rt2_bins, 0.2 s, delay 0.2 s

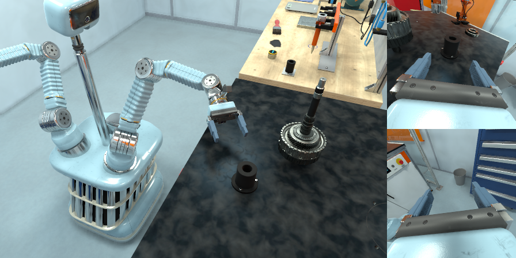R 330 -265 922, 77 51 -38, 56 -83 2, 94. L 85 700 933, 76 59 -27, 61 -79 0, 94. Camera 785 865 1603, -68 -30 -67, -39 92 -1

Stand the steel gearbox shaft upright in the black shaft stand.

0 128 128 128 128 128 128 0 97 149 123 130 126 151 0
